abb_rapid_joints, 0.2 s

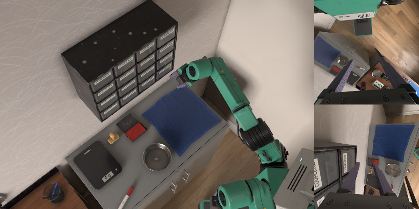R joints 152 -9 113 82 37 68 72, 470 -479 460, 32 -33 -89, -63 63 -46, 43. L joints 155 21 -95 80 150 -116 71, 325 48 532, 0 0 -100, 0 100 0, 80. Torso joints 775. Camera 522 219 1551, 2 -47 -88, -100 -6 1
T_ROB_R: MoveAbsJ [151.9,-8.6,112.7,81.6,37.3,67.7,71.8], vmax, fine, tool0;
T_ROB_R: g_MoveTo 42.9;
T_ROB_L: MoveAbsJ [155.0,20.7,-94.6,79.9,150.3,-115.6,71.4], vmax, fine, tool0;
T_ROB_L: g_MoveTo 80.0;
Set_torso [775.2];

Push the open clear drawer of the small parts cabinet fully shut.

T_ROB_R: MoveAbsJ [157.0,-15.9,113.0,91.7,36.2,67.2,70.2], vmax, fine, tool0;
T_ROB_R: g_MoveTo 79.9;
T_ROB_L: MoveAbsJ [154.9,20.6,-94.6,79.7,150.2,-115.5,71.3], vmax, fine, tool0;
